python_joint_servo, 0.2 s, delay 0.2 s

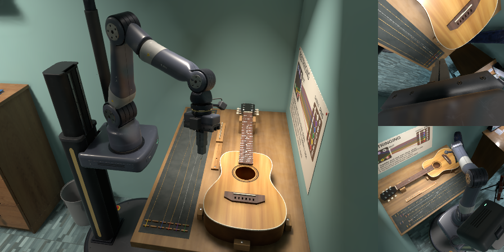R joints 25 21 85 -17 66 -82, 447 -246 250, 3 -31 -95, 89 -43 17, 1. Torso joints 527. Base. Camera 569 -975 816, -18 82 -54, 98 19 -4
arm.servo_j([0.436, 0.370, 1.476, -0.299, 1.147, -1.433])
arm.gripper.move(0.001)
torso.move(0.527)
base.move(0.000, 0.000, 0.000)

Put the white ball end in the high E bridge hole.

arm.servo_j([0.454, 0.525, 1.236, -0.012, 1.234, -1.415])
arm.gripper.move(0.000)
